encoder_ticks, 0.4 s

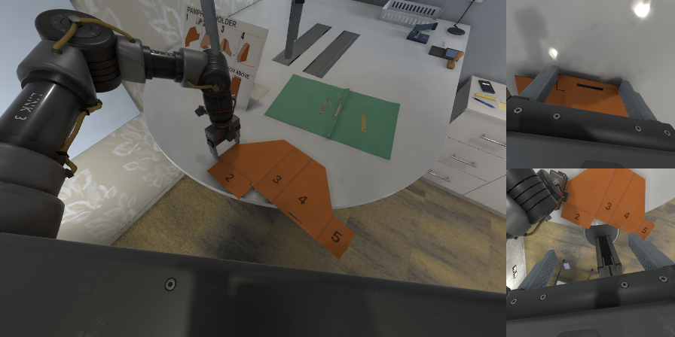R joints 142 -11 -107 71 -84 57 167, 454 46 1464, 0 0 -100, 0 -100 0, 110. L joints 95 17 -114 89 -68 6 36, 546 151 1074, -1 0 -100, 80 -60 -1, 94. Torso joints 936. Base. Head 6 57. Camera 118 8 1618, 54 6 -84, 11 -99 0
3659,1917,831,2851,1090,2691,3947,110,3132,2238,755,3064,1271,2114,2453,94,936,0,0,2048,2119,2699

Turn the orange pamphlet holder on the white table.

3659,1920,834,2854,1090,2689,3950,110,3143,2158,671,2812,1313,2242,2047,90,936,0,0,2048,2120,2698
